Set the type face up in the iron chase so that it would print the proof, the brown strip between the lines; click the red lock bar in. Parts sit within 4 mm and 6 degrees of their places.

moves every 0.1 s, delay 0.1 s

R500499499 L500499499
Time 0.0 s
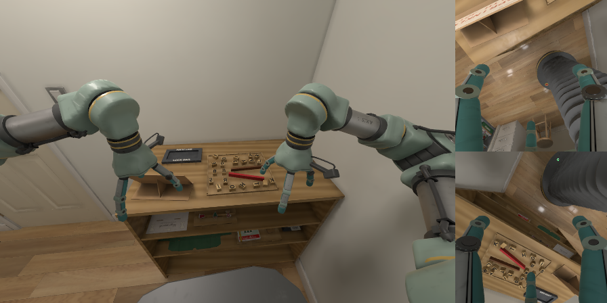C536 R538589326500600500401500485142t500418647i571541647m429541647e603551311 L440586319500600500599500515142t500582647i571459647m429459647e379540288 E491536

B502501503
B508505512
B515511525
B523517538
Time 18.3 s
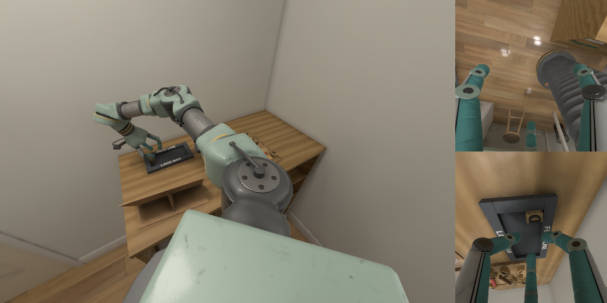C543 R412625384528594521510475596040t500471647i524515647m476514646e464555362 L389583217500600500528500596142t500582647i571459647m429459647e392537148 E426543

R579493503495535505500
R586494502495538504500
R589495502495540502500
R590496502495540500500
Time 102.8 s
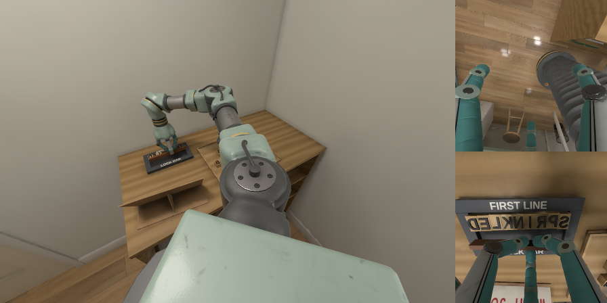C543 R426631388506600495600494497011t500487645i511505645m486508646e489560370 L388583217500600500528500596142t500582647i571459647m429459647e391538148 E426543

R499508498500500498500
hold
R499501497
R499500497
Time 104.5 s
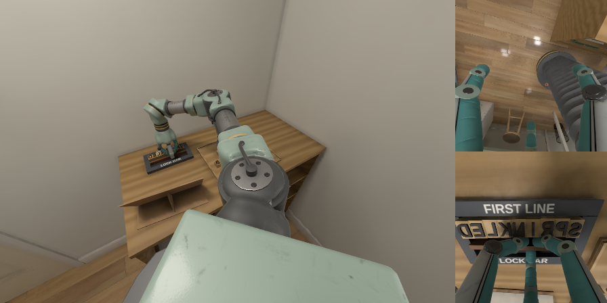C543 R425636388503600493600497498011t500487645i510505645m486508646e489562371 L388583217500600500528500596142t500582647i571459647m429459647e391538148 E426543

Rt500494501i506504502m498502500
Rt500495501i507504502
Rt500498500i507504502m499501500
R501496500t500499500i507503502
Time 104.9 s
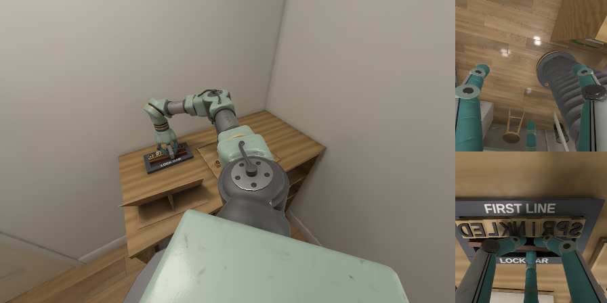C543 R425636388503600493600497498019t500481646i512508645m484510646e489562371 L388584217500600500528500596142t500582647i571459647m429459647e391538148 E426543

R501490500i508503502
R503482500
R505475499500502500500
R513474497499508501500t500491500i511504500m492504500
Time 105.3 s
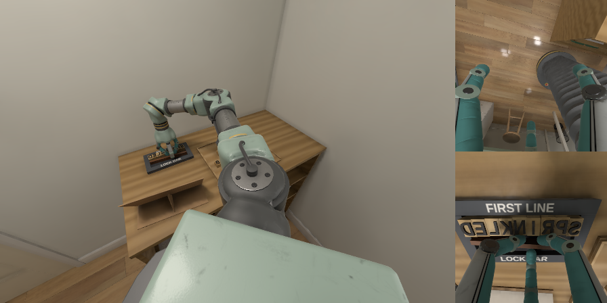C543 R425634388503600493600497498024t500481646i519511647m484510647e490561371 L388583217500600500528500596142t500582647i571459647m429459647e391538148 E426543

R525478495499516502500i506503499
R540483493498526504500i503502499m493504500
R556488491497536505500
R568490489495544505500
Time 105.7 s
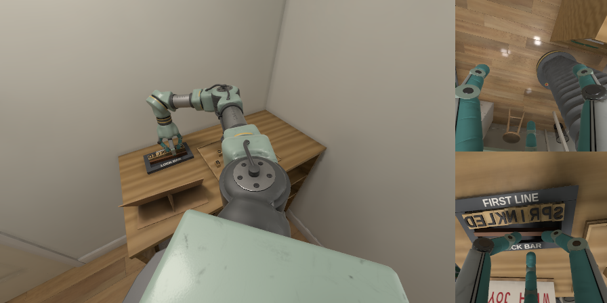C543 R433627387499600491598499480040t500472646i525514646m476514647e505559372 L388584217500600500528500596142t500582647i571459647m429459647e391538148 E426543

R576491488493550505500
R580491487491553505500e593490485
R581492486489554505500e593491476
R581494486487554505500e590494468
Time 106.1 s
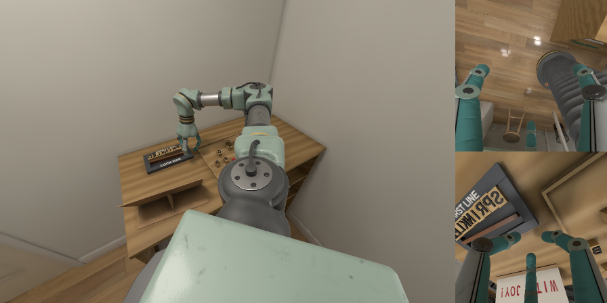C543 R456625383487598488574502433041t500472646i525514646m475514647e534556368 L388583217500600500528500596142t500582647i571459647m429459647e391538148 E426543

R580496486486553504500e585497462
R575498487485549503500e576500459
R566499488486543503500e563502460
R552501490488534502500e547504467
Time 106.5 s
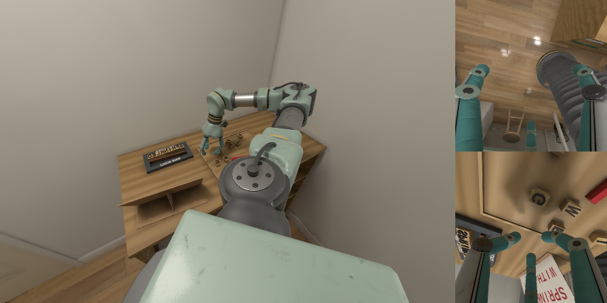C543 R479623379475596485527492404041t500472646i525514646m475514647e559555355 L388583217500600500528500596142t500582647i571459647m429459647e391537148 E426543

R536503493491523501500
R522505496494514500500
R511507498497507500500
R506509498
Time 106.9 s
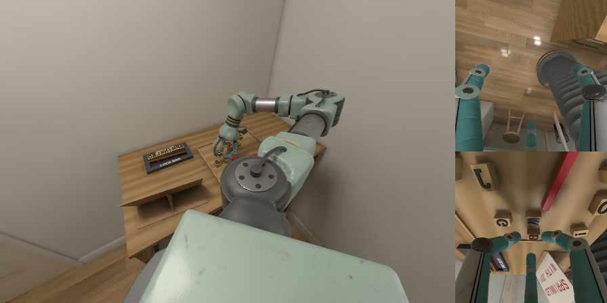C543 R490625378469594483502483402041t500472646i525514646m475514647e567556349 L388583217500600500528500596142t500582647i571459647m429459647e390538148 E426543

R503509499
R502507499
R501505499
R500503499
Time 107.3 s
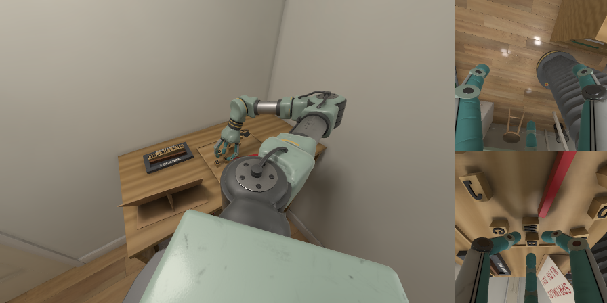C543 R492628377469593483500482402041t500472646i525514646m475514647e567557349 L388583217500600500528500596142t500582647i571459647m429459647e390538148 E426543

hold
hold
hold
hold
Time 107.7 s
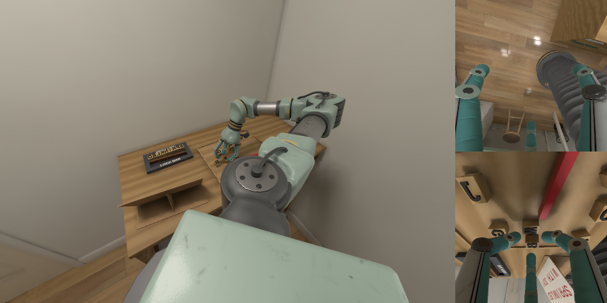C543 R491629377469593483500482402041t500472646i525514646m475514647e567557349 L388583217500600500528500596142t500582647i571459647m429459647e390538148 E426543

R501505499
R502510500
R502512500
R501510500
R501506500
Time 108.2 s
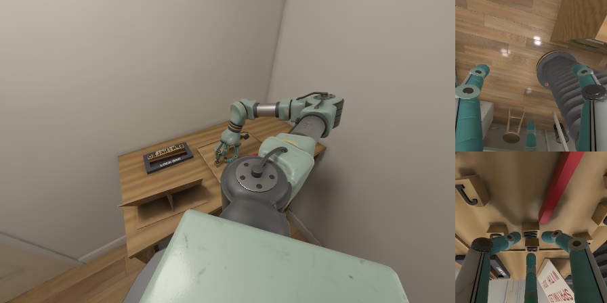C543 R492632378469593483500482402041t500472646i525514646m475514647e566558350 L388583217500600500528500596142t500582647i571459647m429459647e390538148 E426543

R501503499
hold
Rt500504500i497498500m504498500
Ri496498500
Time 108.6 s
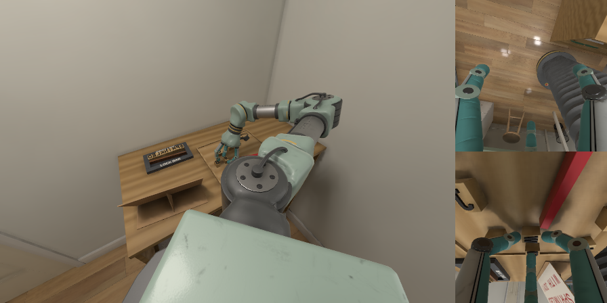C543 R492634378469593483500482402041t500472646i525514646m475514647e566558350 L388583217500600500528500596142t500582647i571459647m429459647e390538148 E426543

Rt500505500i496498500m504497500
Rt500502500i499500500m504497500
Rt500502499i497498499m503498499
hold
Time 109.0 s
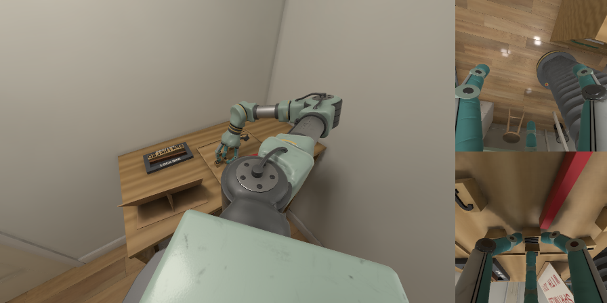C543 R492634378469593483500482402032t500476647i522514647m480511647e566558350 L388583217500600500528500596142t500582647i571459647m429459647e390538148 E426543

R500497499t500503499i495496498m502499499
R500491499
R500484499i497496499
R501478499
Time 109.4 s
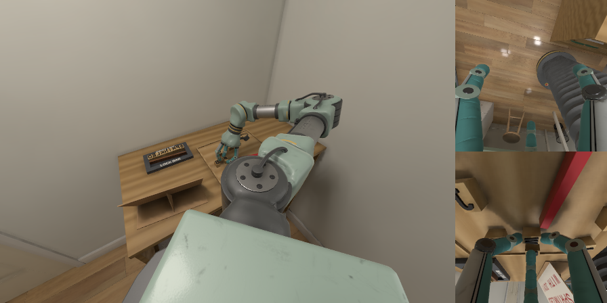C543 R492633378469593483500482402030t500476646i521513646m482510646e566557350 L388583217500600500528500596142t500582647i571459647m429459647e390538148 E426543

R501476499e502497498
R501481499
hold
hold
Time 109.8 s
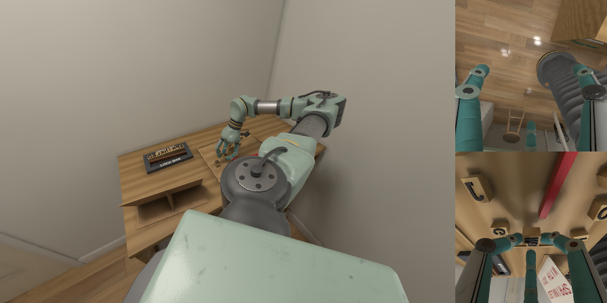C543 R492627378469593483500482402030t500476646i521513647m482510646e567556349 L388583217500600500528500596142t500582647i571459647m429459647e390538148 E426543

hold
hold
R491496498502494500500
R480495498503487499500
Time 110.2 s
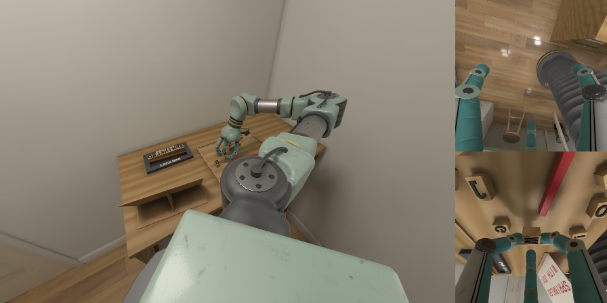C543 R491626378469593483501482402030t500476646i521513647m482510646e567556349 L388583217500600500528500596142t500582647i571459647m429459647e390538148 E426543

R462493498505475497500
R446493499507464495500
R430493500507453495500
R420494499506446495500
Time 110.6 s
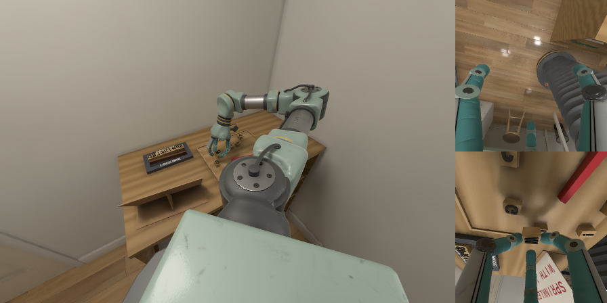C543 R477624378479596480533488406030t500476646i521513647m482510646e552554360 L388583217500600500528500596142t500582647i571459647m429459647e390538148 E426543

R414495498503442495500
R413496497501440496500
R413498497498440497500e381515520
R416499497495442498500e379509508
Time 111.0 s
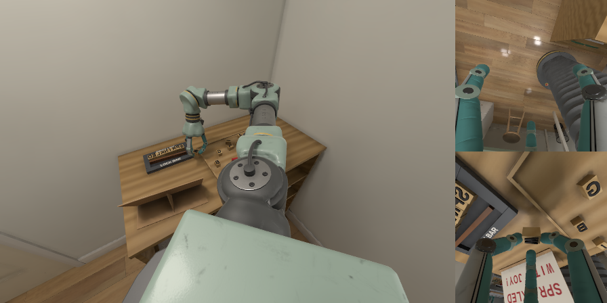C543 R451624378499597475582486444030t500476646i521513647m482510646e519558371 L388583217500600500528500596142t500582647i571459647m429459647e391538148 E426543

R423500497494448498500e387504496
R435500498493456499500
R452501498494467500500
R469502498496478500500
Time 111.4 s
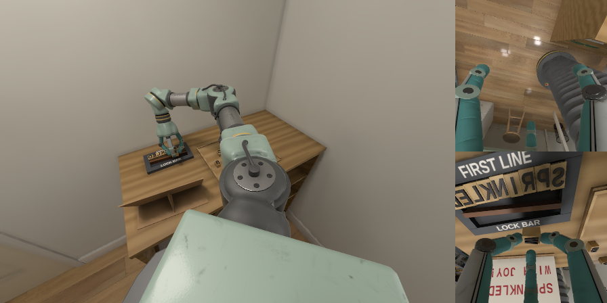C543 R430625378515594471598482492030t500476646i521513647m482510646e487559370 L388584217500600500528500596142t500582647i571459647m429459647e391538148 E426543

R484503498498488501500
R494504498
R499505499
R500504499
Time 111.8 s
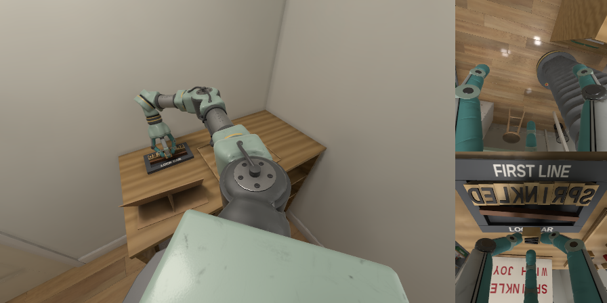C543 R426627378517594471598483503030t500476646i521513647m482510646e480560368 L388584217500600500528500596142t500582647i571459647m429459647e391538148 E426543

R500503499
hold
R501500498
hold
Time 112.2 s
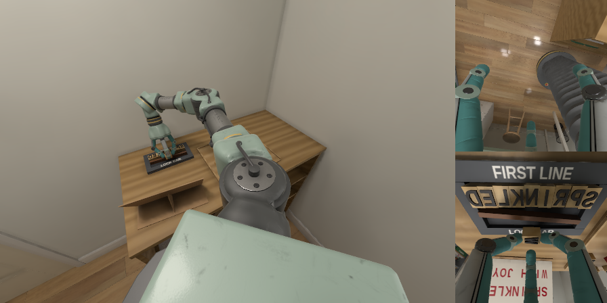C543 R426628378517594471598483503030t500476646i521513647m482510646e480561368 L388584217500600500528500596142t500582647i571459647m429459647e391538148 E426543

hold
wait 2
R497500494505499502500t500504499i497495498m502499499
R493502490509499504500t500505499i496494498m503499499
R493504490509499505500
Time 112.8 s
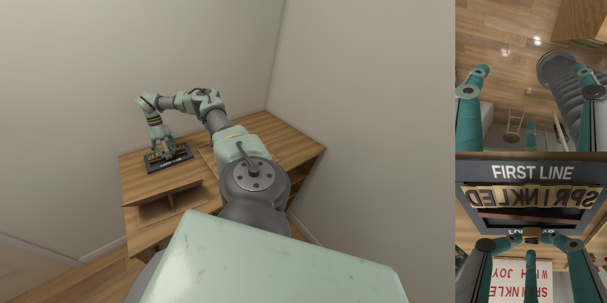C543 R425628377517595473599483503029t500476647i521513647m483509645e481561368 L388584217500600500528500596142t500582647i571459647m429459647e391538148 E426543

R496505493
R499506497503500502500
R499506499
R500505500
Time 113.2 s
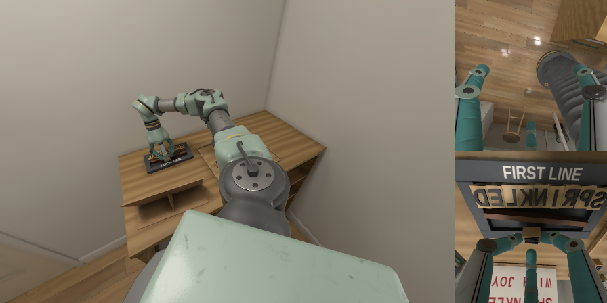C543 R423630376513597479599487502028t500477647i521513647m485509645e483562369 L388584217500600500528500596142t500582647i571459647m429459647e391538148 E426543

R499503500
R500504500
R500505499
R501506499
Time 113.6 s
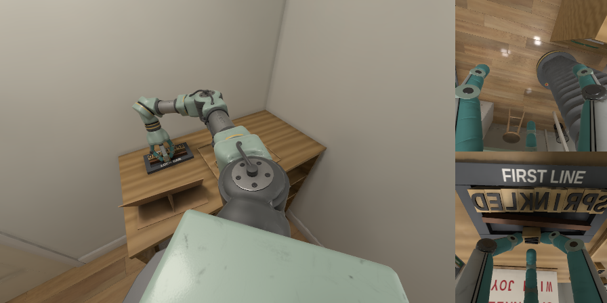C543 R423632377513597479599487502028t500477647i521513647m485509645e482563369 L388584217500600500528500596142t500582647i571459647m429459647e391538148 E426543

R501505500
R500503503
R500501506
R501500508
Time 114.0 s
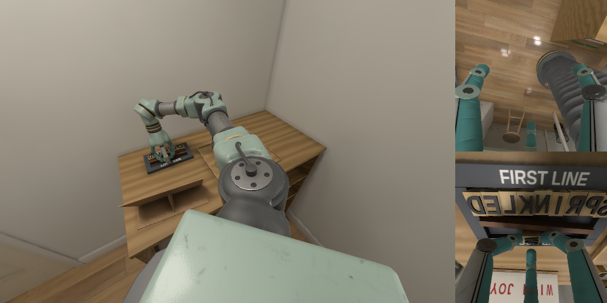C543 R423634377513597479599487502028t500477647i521513647m485509645e482563368 L388584217500600500528500596142t500582647i571459647m429459647e391538148 E426543

R501499509
R501498509
R500498509
R500498508
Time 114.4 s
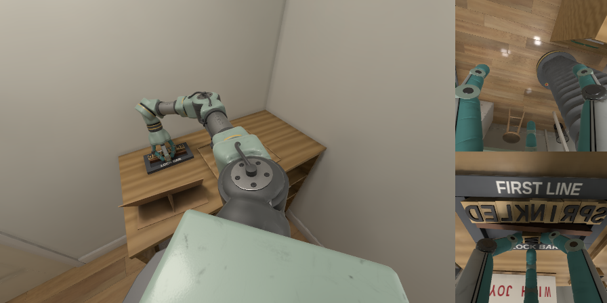C543 R423635380513597479599487502028t500477647i521513647m485509645e480563368 L388584217500600500528500596142t500582647i571459647m429459647e391538148 E426543

R500498508
hold
hold
R502497499
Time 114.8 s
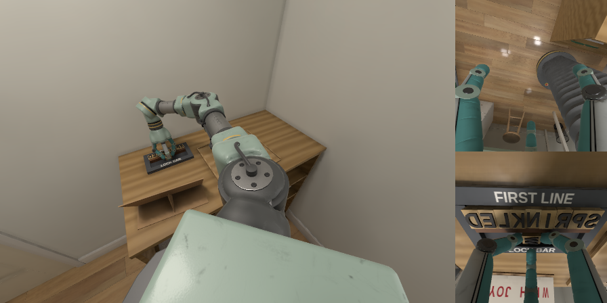C543 R423635383513597479599487502028t500477647i521513647m485509645e479563368 L388584217500600500528500596142t500582647i571459647m429459647e391538148 E426543

R503495496
R504491496
R503486496
R503481497500498500500
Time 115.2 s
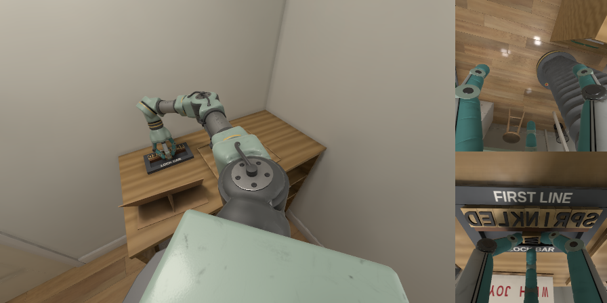C543 R423633382513597480599487502028t500476647i521513647m485509645e481563368 L388584217500600500528500596142t500582647i571459647m429459647e391538148 E426543

R503479499501494500500
R507482501502485501500
R511487503502474502500
R517491507503461502500
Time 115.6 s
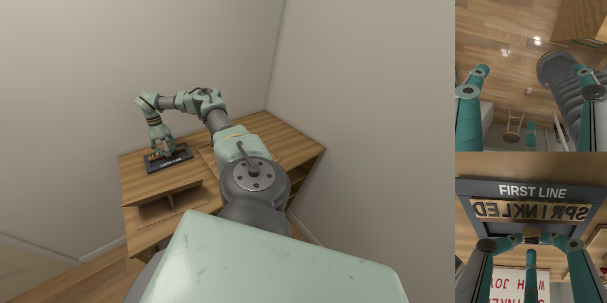C543 R424628383514597482599487511028t500476647i521513647m485509645e482559369 L388584217500600500528500596142t500582647i571459647m429459647e391538148 E426543

R522494509503450501500
R525496510503442499500
R528498511503437496500
R528499511501435493500
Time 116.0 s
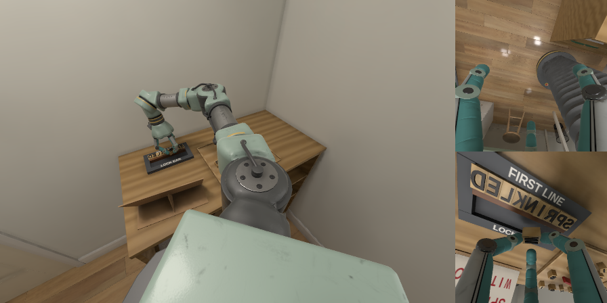C543 R431627386520598494580487559028t500476647i521513647m485509645e487556370 L388584217500600500528500596142t500582647i571459647m429459647e391538148 E426543

R527499511500436491500
R524500510499443490500
R521500508499451490500
R516500506499464491500
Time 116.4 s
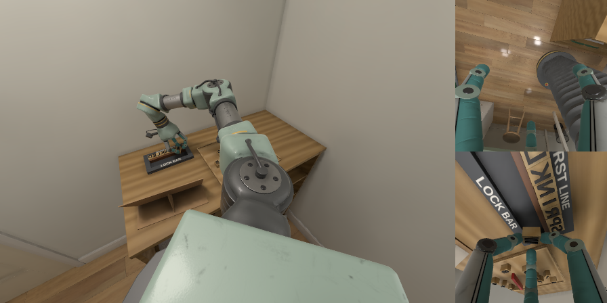C543 R439627390527596511525482595028t500476647i521513647m485509645e492554371 L388584217500600500528500596142t500582647i571459647m429459647e391538148 E426543

R511500503499476494500
R507499501499487496500
hold
hold
